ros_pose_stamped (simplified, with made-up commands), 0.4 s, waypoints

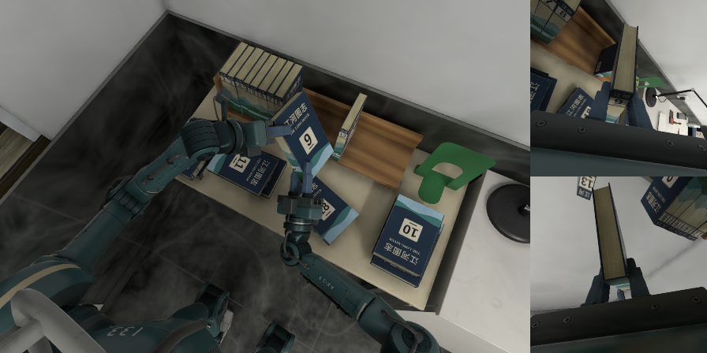R 552 0 996, 86 37 36, -7 77 -63, 25. L 575 71 1080, 70 -41 -58, 7 -77 64, 25. Base. Camera 262 -112 1695, 30 24 -92, 49 -87 -7
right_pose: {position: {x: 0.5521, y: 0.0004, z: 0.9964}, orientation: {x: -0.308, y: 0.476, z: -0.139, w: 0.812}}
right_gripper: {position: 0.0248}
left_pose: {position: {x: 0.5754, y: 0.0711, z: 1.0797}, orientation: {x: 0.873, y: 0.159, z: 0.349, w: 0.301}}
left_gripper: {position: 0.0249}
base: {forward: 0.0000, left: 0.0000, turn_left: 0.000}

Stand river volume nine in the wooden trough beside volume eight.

right_pose: {position: {x: 0.5512, y: 0.0001, z: 0.9967}, orientation: {x: -0.307, y: 0.477, z: -0.140, w: 0.812}}
right_gripper: {position: 0.0368}
left_pose: {position: {x: 0.5747, y: 0.0717, z: 1.0799}, orientation: {x: 0.874, y: 0.163, z: 0.345, w: 0.302}}
left_gripper: {position: 0.0000}
base: {forward: 0.0000, left: 0.0001, turn_left: -0.001}
